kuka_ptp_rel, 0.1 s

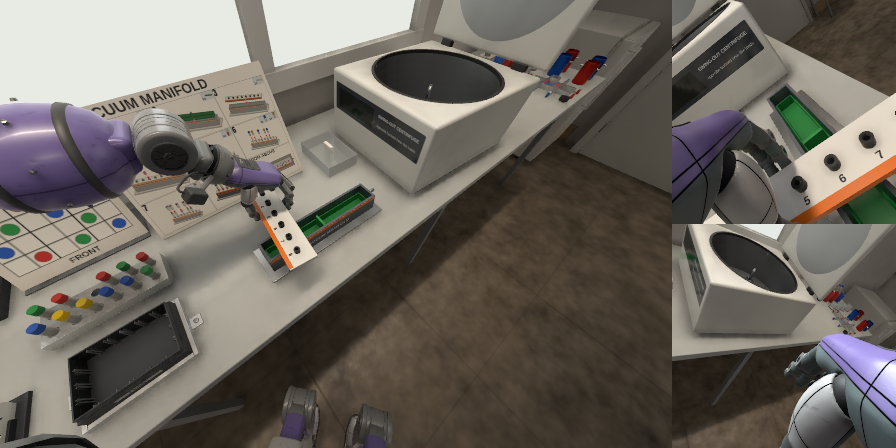R joints 47 77 34 131 89 -108 35, 358 -352 1114, 0 0 -100, 100 0 0, 96, tips 15 -12 123, 21 106 124, 4 106 125, -13 107 122. L joints 103 76 -86 122 78 -45 2, 453 218 865, -1 1 -100, -71 71 1, 52, tips 15 -12 125, 24 -79 126, 7 -80 126, -10 -43 56. Torso joints 378. Base. Head 12 54. Camera 173 15 1247, 57 12 -81, 21 -98 0

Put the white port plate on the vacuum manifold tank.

R: PTP_REL {A1 -0.06, A2 -0.08, A3 -0.01, A4 0.04, A5 -0.07, A6 -0.02, A7 -0.01}
L: PTP_REL {A1 -0.44, A2 -2.09, A3 -0.13, A4 2.26, A5 -8.69, A6 -4.33, A7 13.96}
L: GRIP(37.5)
